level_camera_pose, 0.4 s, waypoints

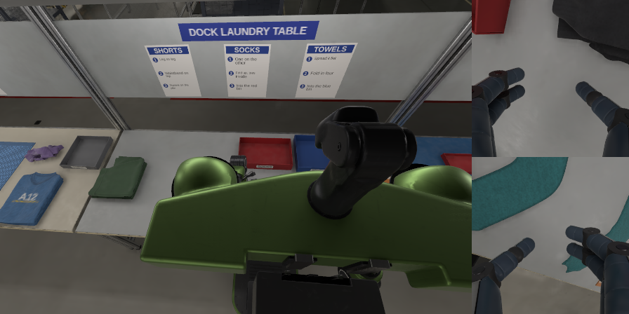R 288 1097 388, 21 97 16, 79 -26 56, 37, tips 0 -28 145, 12 26 146, -12 27 146. L -35 1133 573, -11 94 32, 28 34 -90, 61, tips 0 40 145, 12 -38 146, -12 -38 147. Base. Camera 1248, -4 83 55, 100 5 0
R572774347521597516579474556037t500500500i500500500m500500500 L491783393489594532528534410061t500500500i500500500m500500500 B500500500

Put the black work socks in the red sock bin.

R572774347521597515579474556037m500501500 L515798381499600507517507402062
